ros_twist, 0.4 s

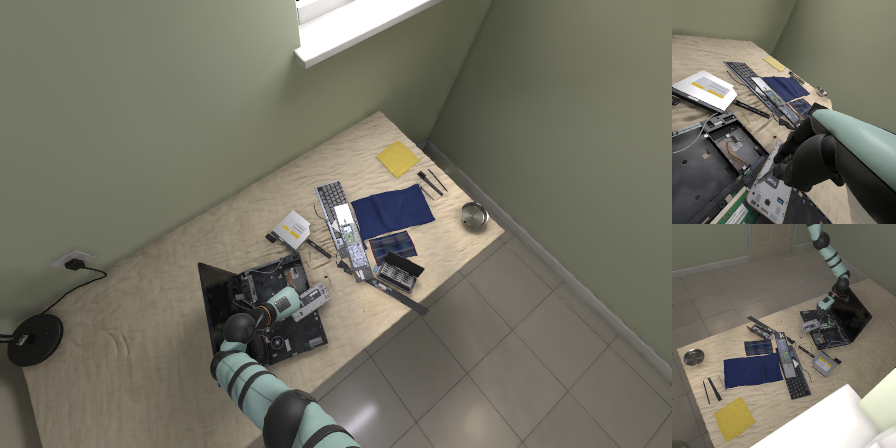R 422 25 879, 6 -6 -100, 2 -100 6, 0, tips 16 40 124, 21 54 126, 5 53 125, -12 43 55, -28 40 51. Base. Camera 246 -34 1777, 30 -22 -93, -59 -81 0

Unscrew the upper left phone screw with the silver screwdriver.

twist: {linear: {x: -0.002, y: 0.001, z: 0.005}, angular: {x: 0.00, y: 0.00, z: 0.00}}
gripper: {position: 0.000}
thumb: {thumb_x: -0.002, thumb_y: -0.017, thumb_z: 0.007}
index: {index_x: 0.000, index_y: 0.009, index_z: 0.003}
middle: {middle_x: 0.000, middle_y: 0.007, middle_z: 0.003}
ring: {ring_x: 0.000, ring_y: 0.000, ring_z: 0.000}
little: {little_x: 0.000, little_y: 0.000, little_z: 0.000}
cmd_vel: {linear: {x: 0.000, y: 0.000}, angular: {z: 0.000}}
